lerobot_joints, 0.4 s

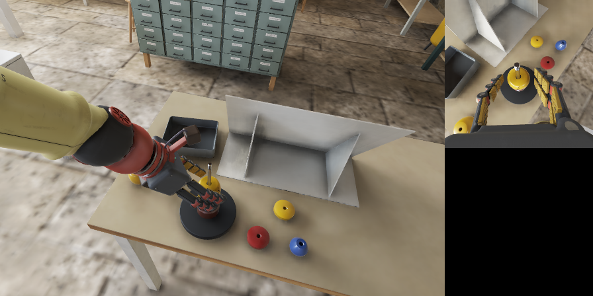R joints 34 10 55 77 -71 17 -87, 557 -452 133, 26 -51 -82, -89 -46 1, 76. Torso joints 254. Camera 255 -461 604, 67 -4 -74, 1 -100 6
{"j1.pos": 34.4, "j2.pos": 9.7, "j3.pos": 55.1, "j4.pos": 77.3, "j5.pos": -70.8, "j6.pos": 16.9, "j7.pos": -86.6, "grip.pos": 58, "t1.pos": 254.4}

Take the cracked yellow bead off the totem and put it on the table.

{"j1.pos": 34.5, "j2.pos": 9.7, "j3.pos": 57.1, "j4.pos": 75.8, "j5.pos": -72.6, "j6.pos": 16.6, "j7.pos": -84.8, "grip.pos": 52, "t1.pos": 254.5}
